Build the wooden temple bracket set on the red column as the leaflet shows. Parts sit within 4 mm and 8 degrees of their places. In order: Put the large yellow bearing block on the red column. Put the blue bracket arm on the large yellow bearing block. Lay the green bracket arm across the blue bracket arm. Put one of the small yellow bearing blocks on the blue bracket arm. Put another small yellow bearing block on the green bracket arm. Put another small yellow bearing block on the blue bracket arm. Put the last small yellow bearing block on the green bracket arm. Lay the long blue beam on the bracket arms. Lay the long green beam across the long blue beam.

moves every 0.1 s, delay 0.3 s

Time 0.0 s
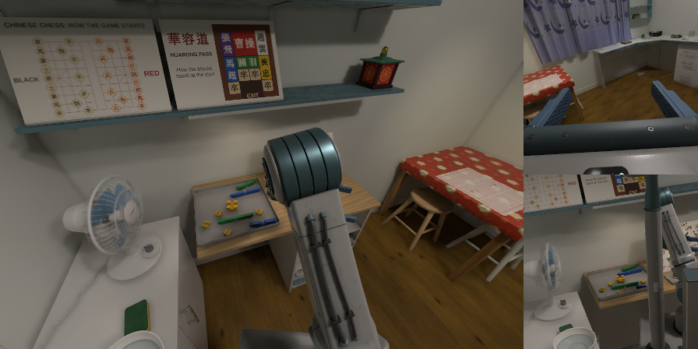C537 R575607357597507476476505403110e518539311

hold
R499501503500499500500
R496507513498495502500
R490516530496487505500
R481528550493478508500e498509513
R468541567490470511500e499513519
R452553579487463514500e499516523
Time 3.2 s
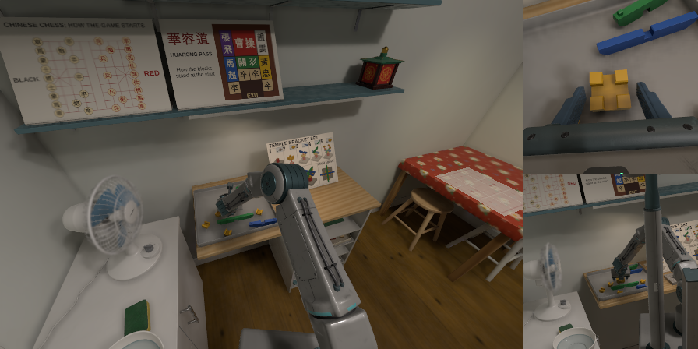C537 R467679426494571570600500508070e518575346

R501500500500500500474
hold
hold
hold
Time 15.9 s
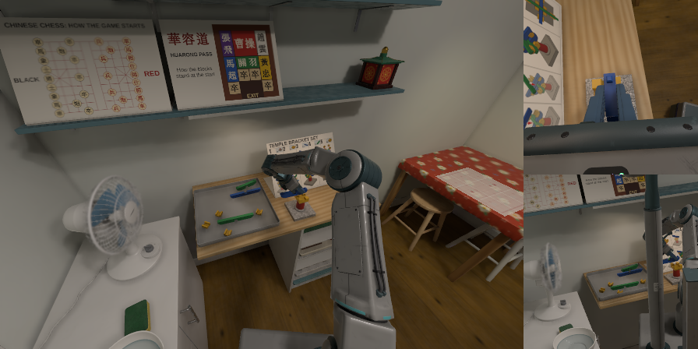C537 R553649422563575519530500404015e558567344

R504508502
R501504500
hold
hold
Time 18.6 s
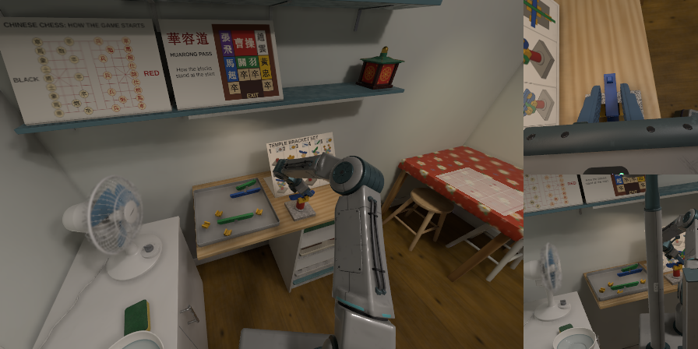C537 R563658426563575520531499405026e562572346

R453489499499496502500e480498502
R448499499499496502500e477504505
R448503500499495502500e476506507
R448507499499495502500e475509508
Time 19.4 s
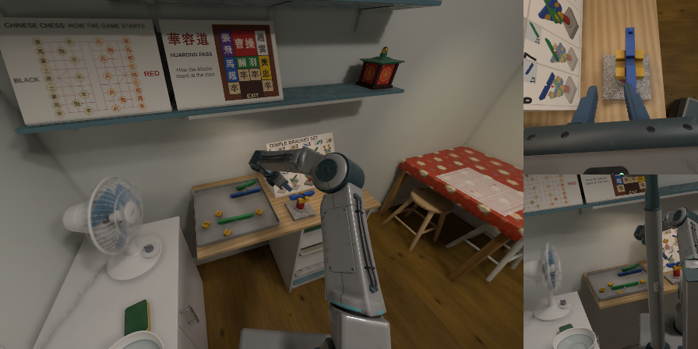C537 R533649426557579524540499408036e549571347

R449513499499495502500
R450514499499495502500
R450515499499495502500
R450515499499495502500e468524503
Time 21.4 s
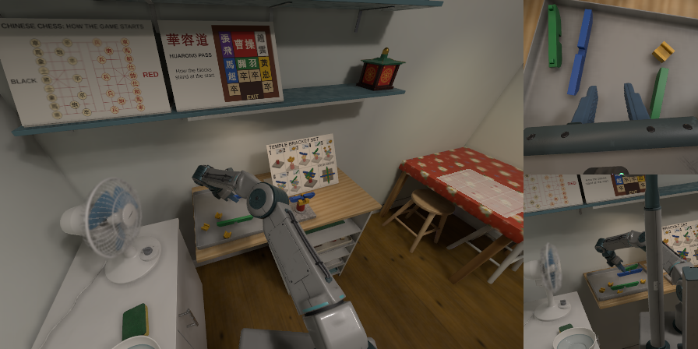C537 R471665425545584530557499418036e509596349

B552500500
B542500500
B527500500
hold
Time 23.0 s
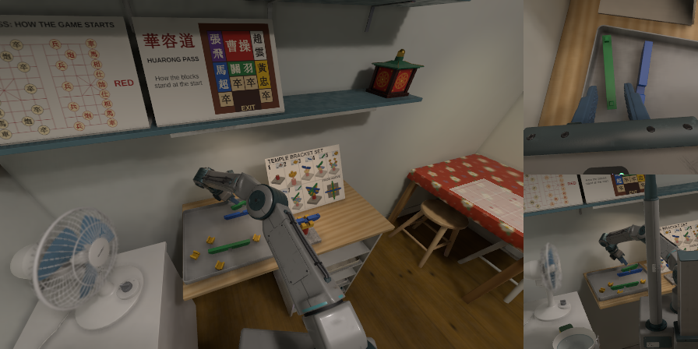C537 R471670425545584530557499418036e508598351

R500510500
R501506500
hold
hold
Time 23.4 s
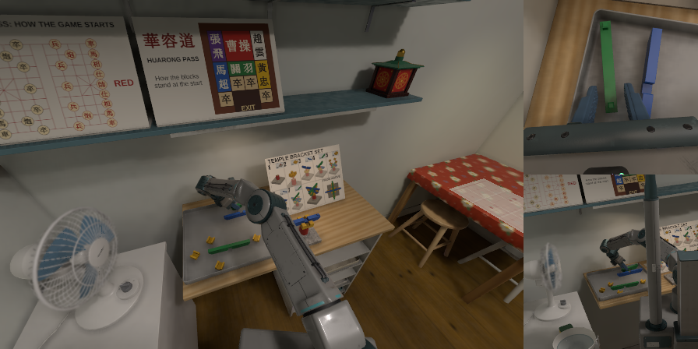C537 R472679425545584530557499418036e507603351

R500500500500500500473
hold
R500500500
hold
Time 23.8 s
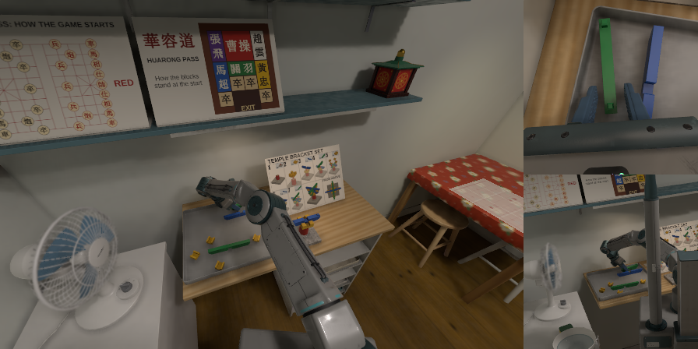C537 R472681425545584530557499418033e507604351

hold
R500500500500500500494
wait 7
R501491499500499500500
R501481496
R504470491500497501500e518471501
R508465485499494502500
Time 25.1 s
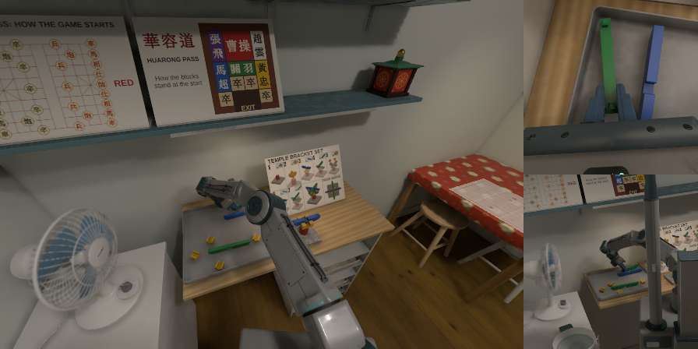C537 R472681425545584530557499418015e507604351

R515462479498490503500
R522463473497487503500
R528467469497485503500
R533472468496484502500e553451483
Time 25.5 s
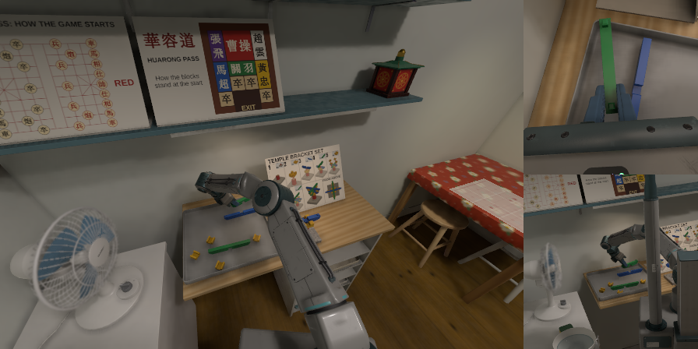C537 R473670422542585533561500421015e514593351

R536477469496483502500e554457480
R538480470497482502500e553461475
R540483471498481501500e551463470
R541485473498481501500e548467467
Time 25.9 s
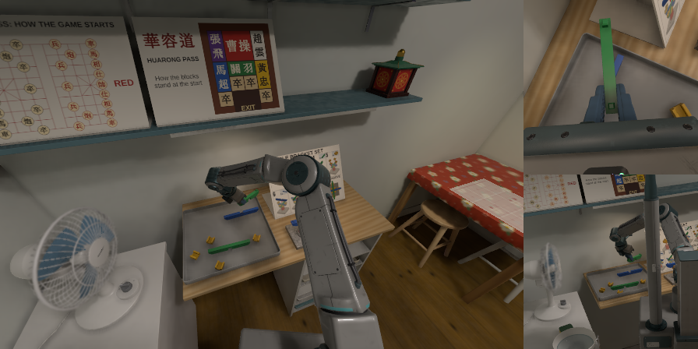C537 R484656410532587538576500436015e534570346

R541488475498481501500e545471465
R542490476499481500500e543474462
R543492477500481500500e540477460
R544493479501481500500e538480458
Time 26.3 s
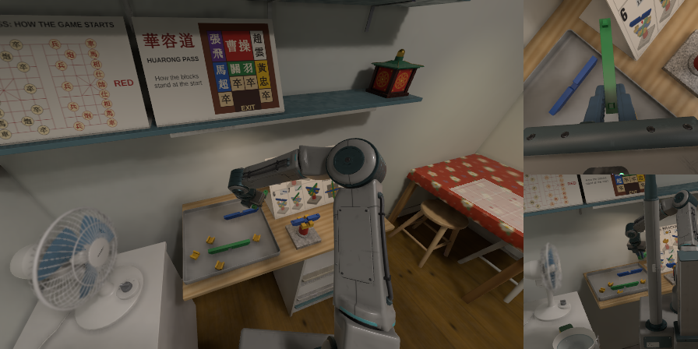C537 R501649398519589542591500458015e555554334

R545495480502481500500e536484457
R545497481502481500500e535488456
R545499483503481500500e534493457
R546501486504482500500e535498459
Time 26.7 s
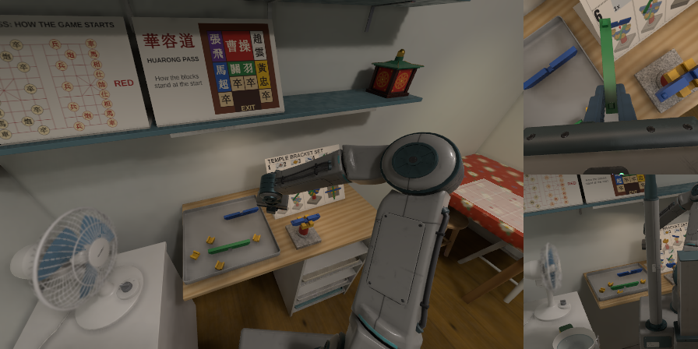C537 R519646388507589546599500485015e572544317

R545503488504483500500e536504464
R542506490504484500500
R534510494503488501500
R525512498502492501500
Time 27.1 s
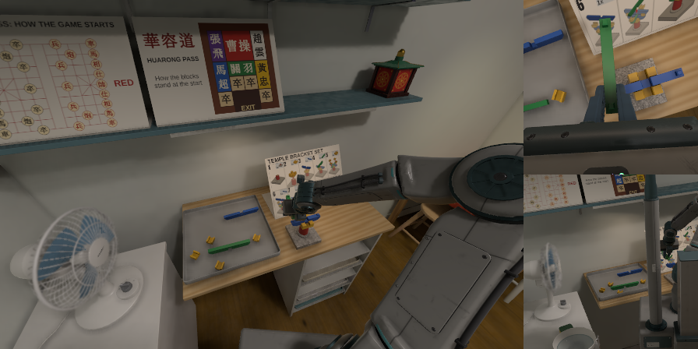C537 R537645381494587549599500512015e587540299

R514511500502495500500
R507509500
R501504500500500500500
hold
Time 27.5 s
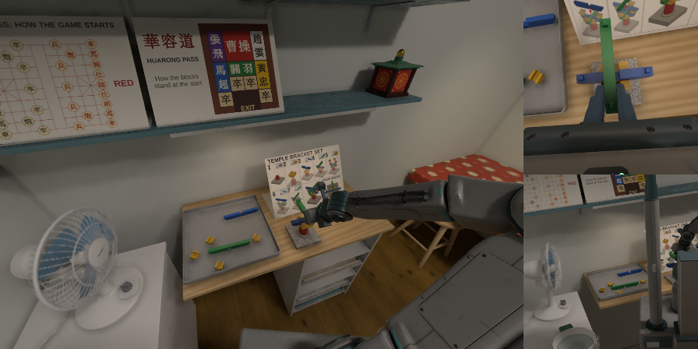C537 R550648378484585551596501529015e600545290

R500500500
hold
hold
R500502499
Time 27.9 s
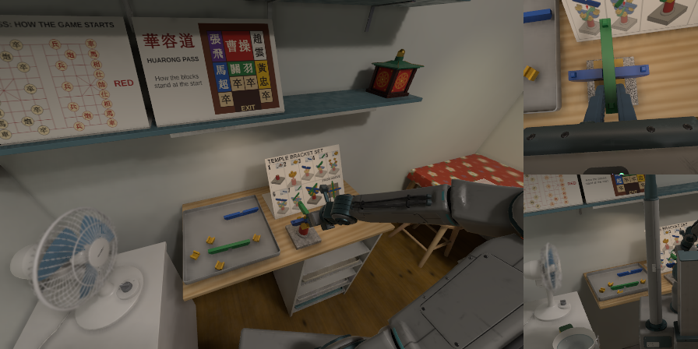C537 R553651378482584551595500532015e601547290

R499503497
R498504497500500499500
R499505498
R500506499
R500506499
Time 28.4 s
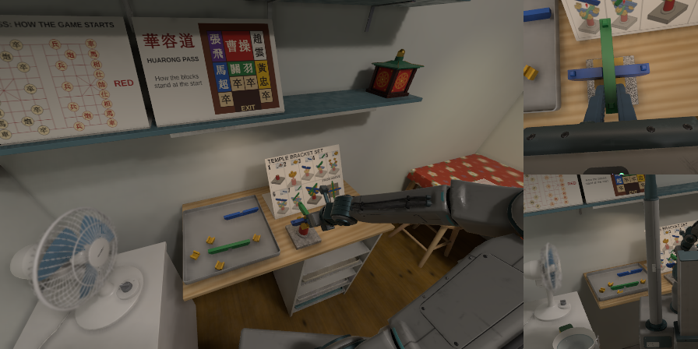C537 R553652377483584551595500532015e601547291

R500506500
R500506500
R500506500
R500506500
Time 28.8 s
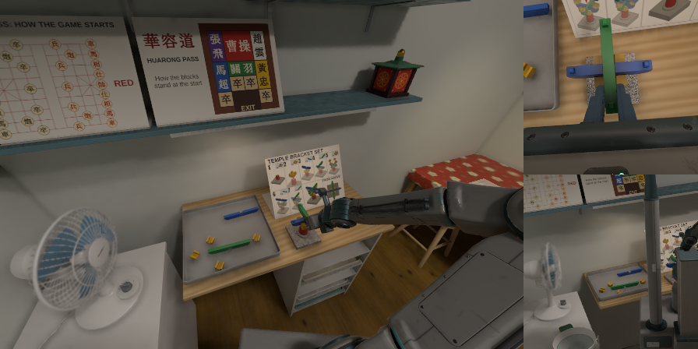C537 R553654377483584551595499532015e602548292

R500506500
R500505500
R500505500
R500505500
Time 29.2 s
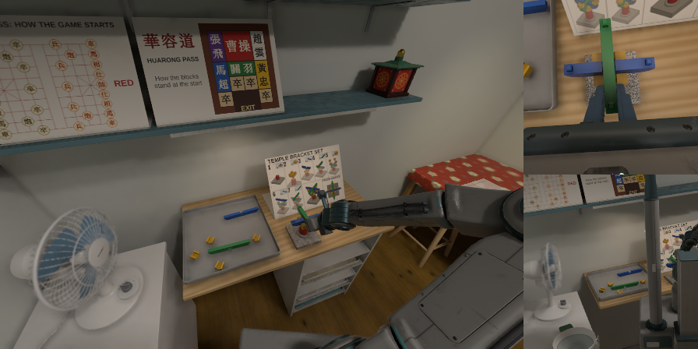C537 R553656377483584551595499532015e604551294

R500504500
hold
hold
R500500500499501500511
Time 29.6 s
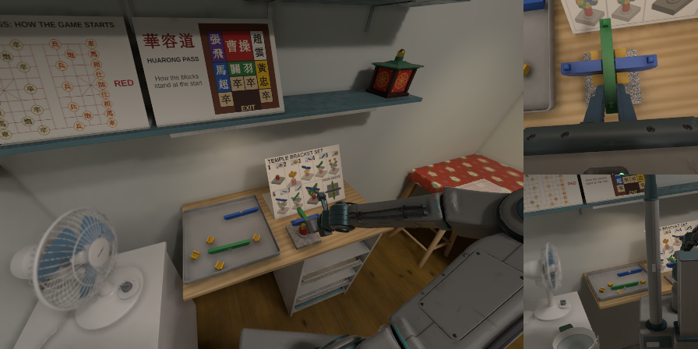C537 R553659377483584551595499532015e606553295

hold
hold
hold
R500498500
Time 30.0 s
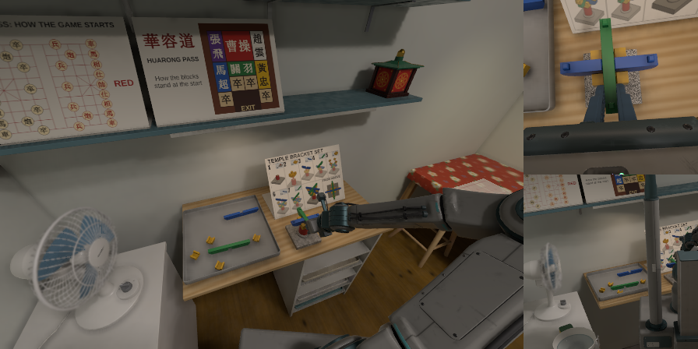C537 R553659377483584551595500531024e606553295

R500491500
R499482500
R496472500500501500500e476474485
R490469500498503499522
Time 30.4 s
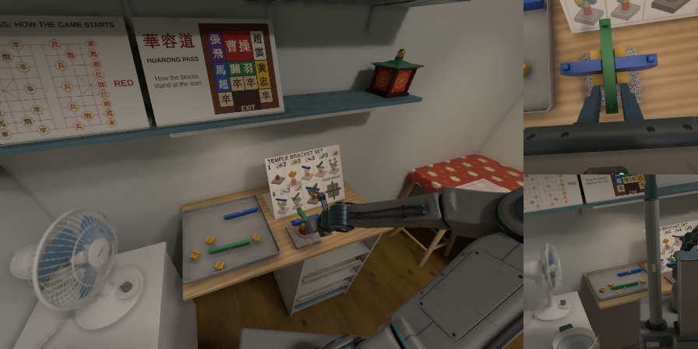C537 R553659377484584551595500531026e606553295

R474478500496507499500
R459491500494512499500
R452501500494514499500
R452507499496515499500
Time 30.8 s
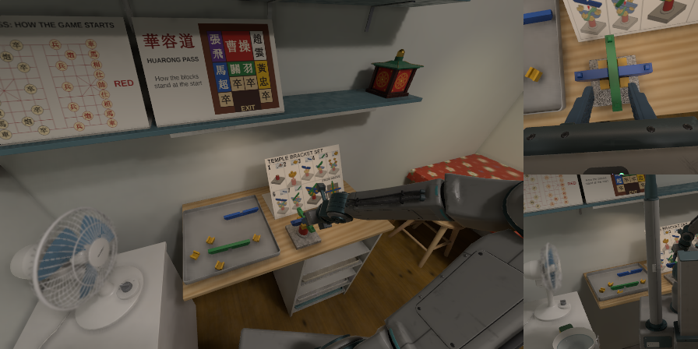C537 R550648377486586550596499528048e597543291

R454511498498515500500
R454513499499514500500e470508538
R454516499501514500500e472514541
R456518499502514500500e469517543
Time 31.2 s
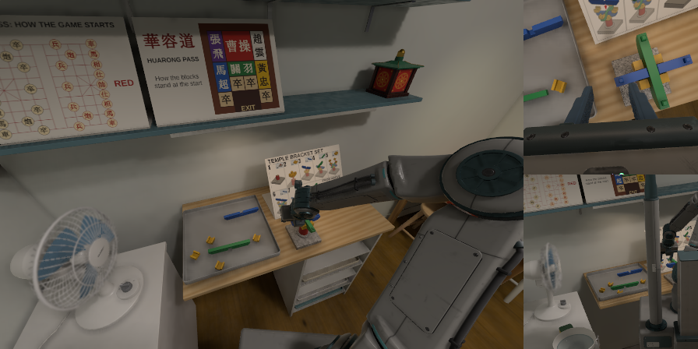C537 R531649376497589546600499508048e580538301

R457521499504513499500e464520543
R459523499505512499500e462524542
R465524499506511499500e464526537
R473524499505509499500
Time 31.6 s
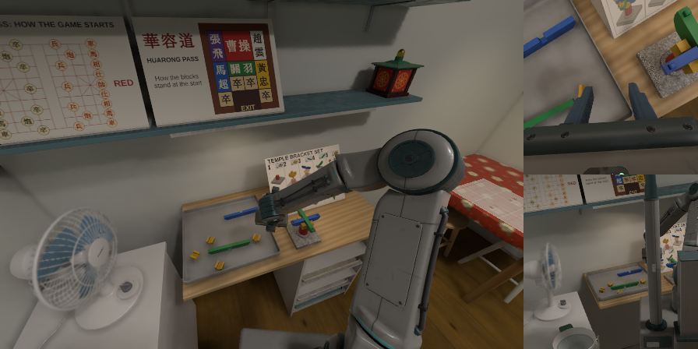C537 R512655376507588547599499487048e567543318

R484520499503505499500
R493515499
R498507500501501500500
hold
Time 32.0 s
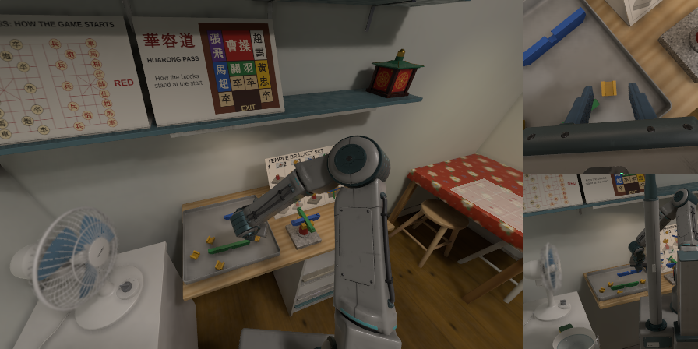C537 R499665376516584552596499473048e553553334

hold
hold
hold
R501501500
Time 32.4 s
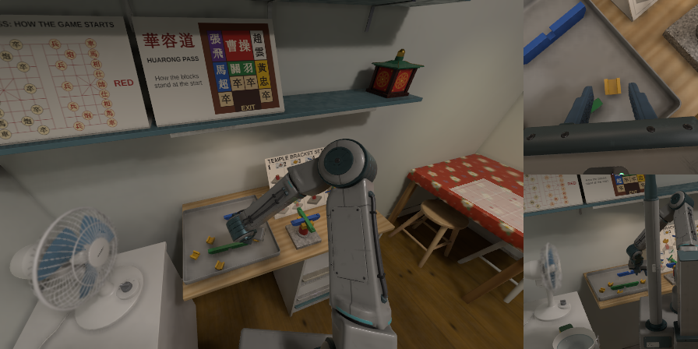C537 R498668376517583553596499472048e549556337

R502506503500499500500
R503513507
R504521510
R504526510
R503524507501500500500e500520515
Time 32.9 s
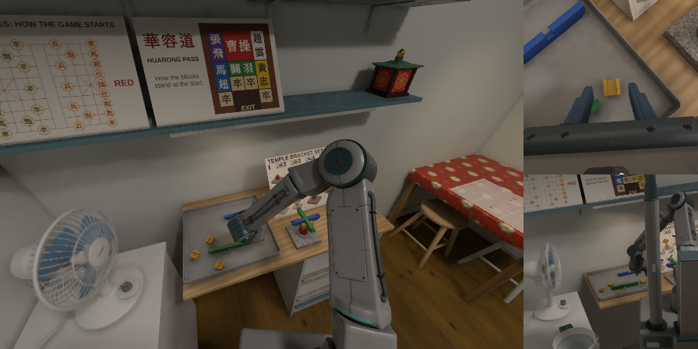C537 R498669376516583553596499472048e549557338

R502517504e501516511
R501511501
R500506500
R500502500
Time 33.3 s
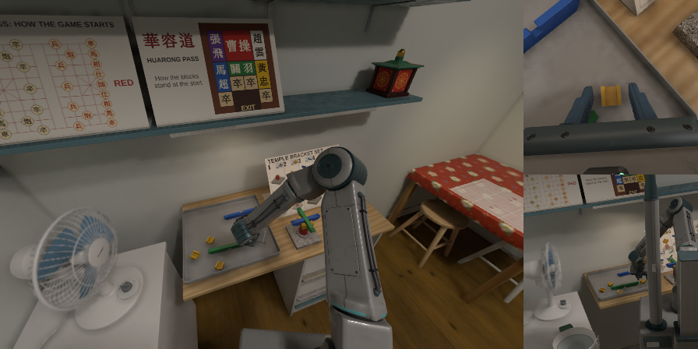C537 R499679380516583553596499473048e549565343

hold
R500500500500499500472
R500500500
R500500500500500500500
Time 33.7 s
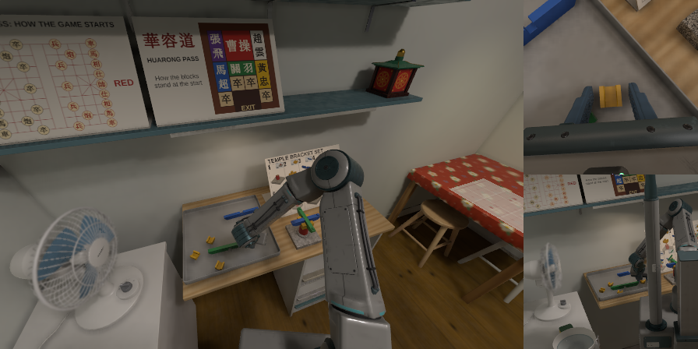C537 R500682381516583553596499473048e549568345

hold
hold
hold
R502491500500502500490
R506482500500504500500
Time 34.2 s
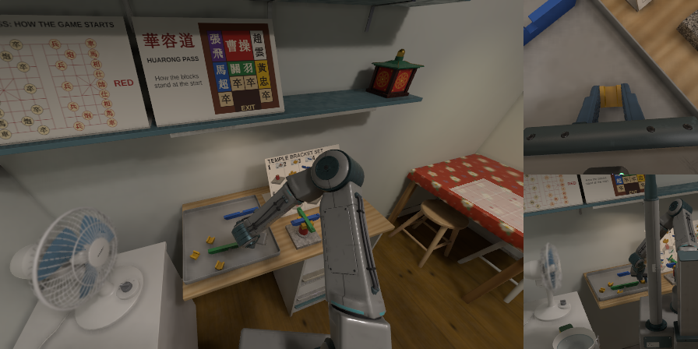C537 R500682381516583553596499473027e549567345

R512474500500508500500
R518471500500512500500
R522469501500515500500e510478482
R524470501500517500500e510481483
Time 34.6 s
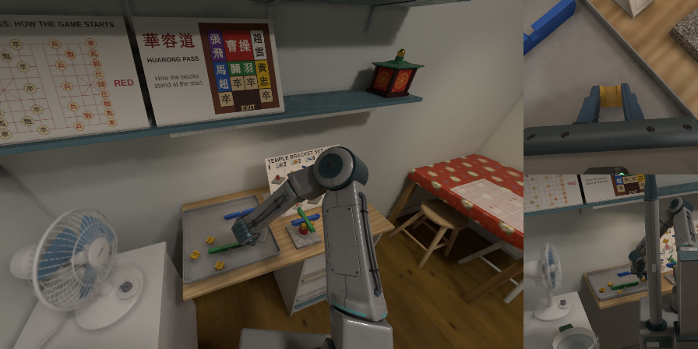C537 R501677381518583553595499469027e549564343

R526473501500519500500
R526475501500519500500
R525477501500518500500
R526478501500518500500
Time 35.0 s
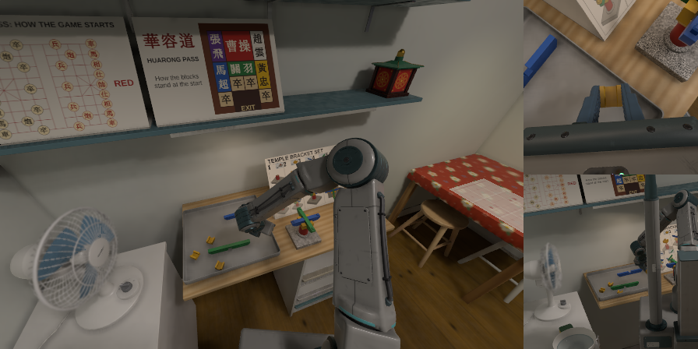C537 R509666381527583549588499452027e553555336

R526480500500518499500
R525481500500518499500
R525484500500518500500e508495493
R526486501500518500500
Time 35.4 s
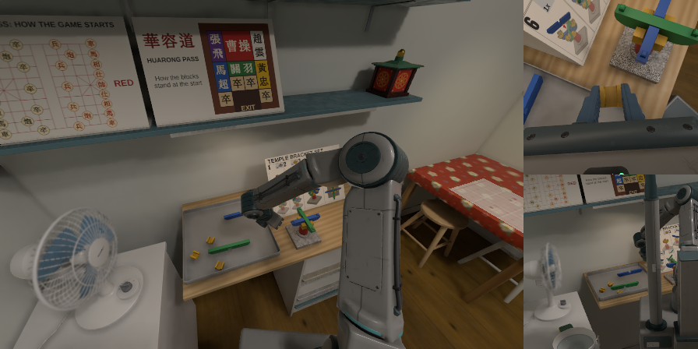C537 R521655381540583539569500428027e556549329

R525489501500517500500
R522493501500516500500
R517500500500513500500
R513506500500509499500
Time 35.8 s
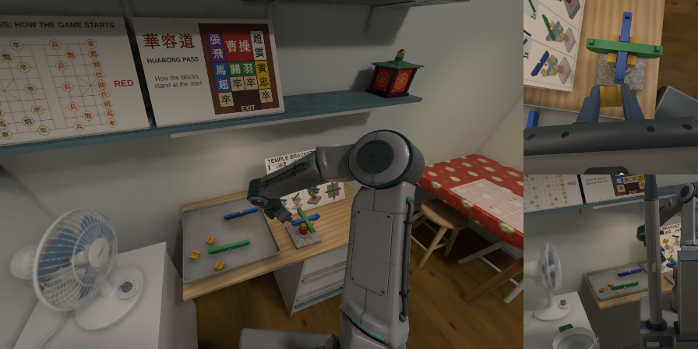C537 R532648381549583527548500412027e559546325

R508509500500505499500
R502508500
R500505500
hold
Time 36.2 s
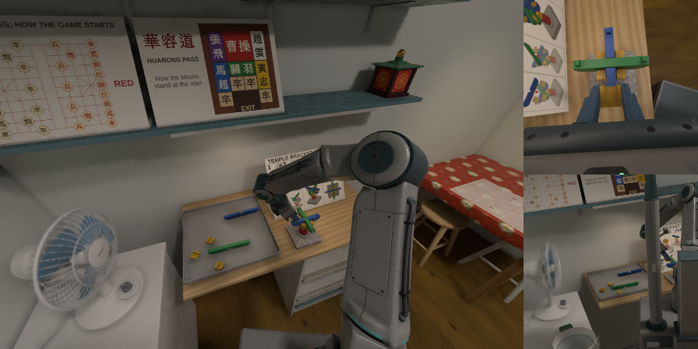C537 R538648381553583519534499406027e560547325

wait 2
R500500500
R500502500499500501500
R500504500
R501505500
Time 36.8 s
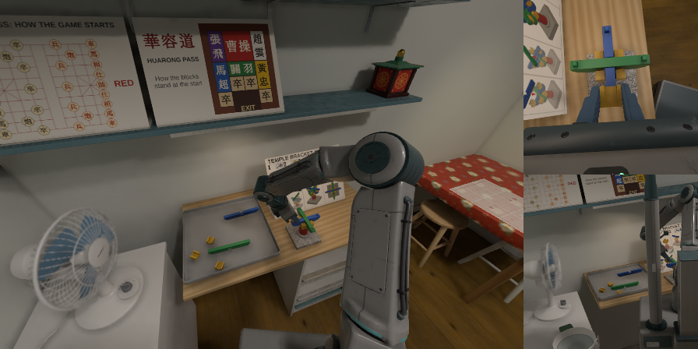C537 R539651381554582518532499405027e560548327

R501505500
R501505500
R500505500
hold
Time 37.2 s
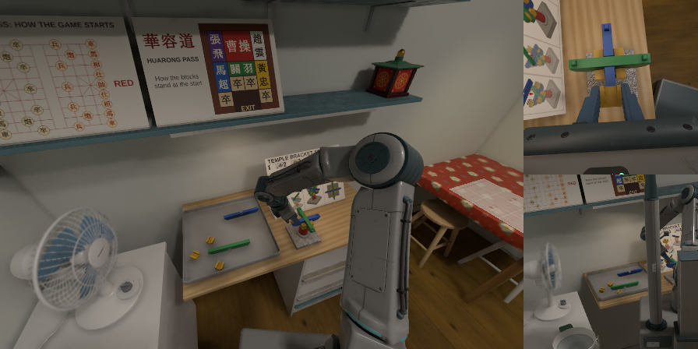C537 R539652381553583517532499405027e561549327

hold
hold
R500500500500500500511
hold
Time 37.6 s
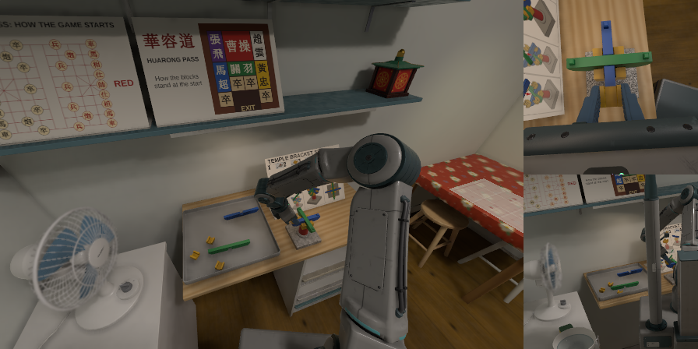C537 R539654381553583517532499405027e561549328

hold
hold
R500496500
R500487500
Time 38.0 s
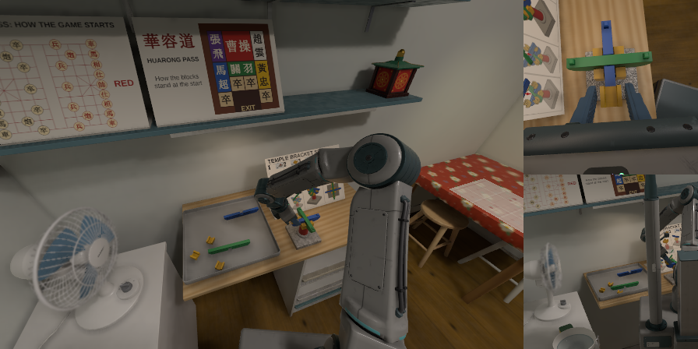C537 R539654381553583517532499405038e561549328

R495479497500498500500e501490488
R485475493500494501500e498487484
R473479487499489501503e494486484
R461489481499485502500e489489489
R453500477499482502500e487494496
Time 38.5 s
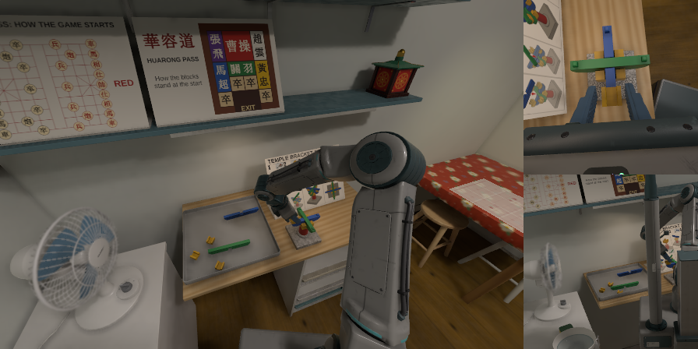C537 R538649381553583518533499406038e561547326

R451508477498481503500
R452513477498481503500
R452516477498482502500
R452517476498482502500
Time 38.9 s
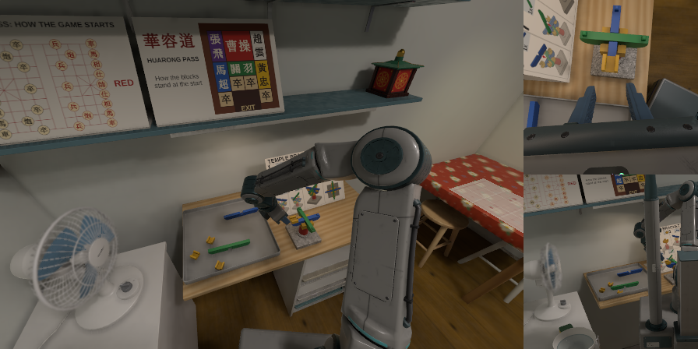C537 R523644374546585527552499414041e557542321

R451518476497482503500e480511515
R453519477497482503500e480514517
R454520477498482502500e476516518
R453521477498482502500e473518517
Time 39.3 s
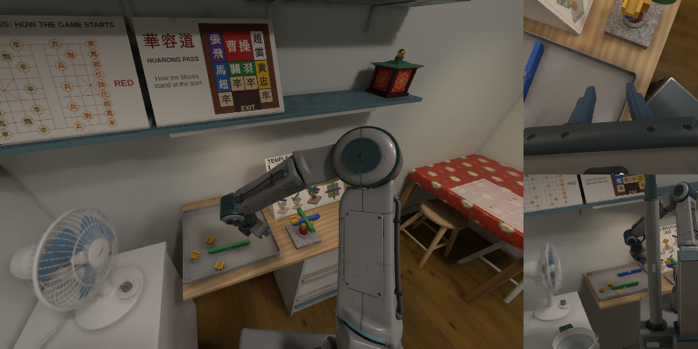C537 R506649365537586535570499429041e548544325

R453522477497482502500e471519516
R456522478497482501500e471520514
R461519480498484501500e472519512
R468516484498488501500
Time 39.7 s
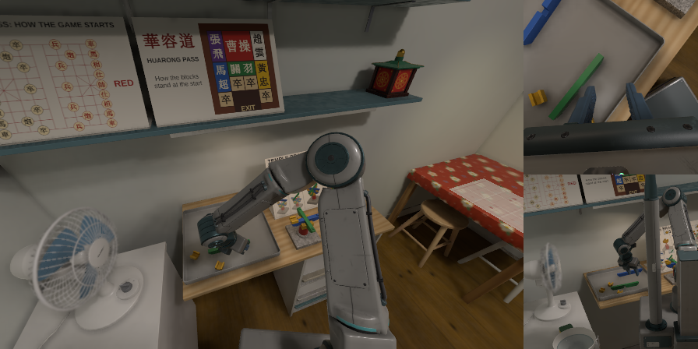C537 R486657356524589540587499450041e538551332

R478511489499491501500
R487507493499495501500
R494503497
hold
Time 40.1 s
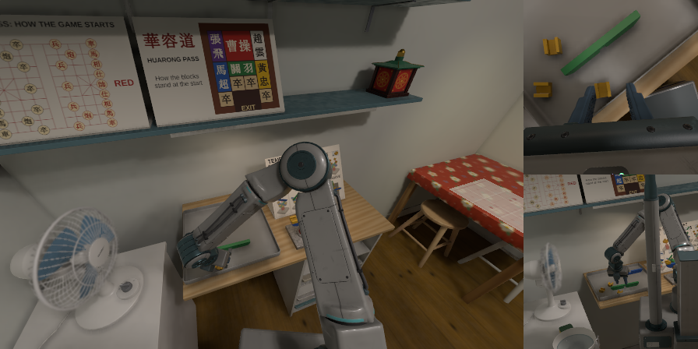C537 R467667346513590541596498474041e527559337

hold
hold
R502505505500499500500
R503512511
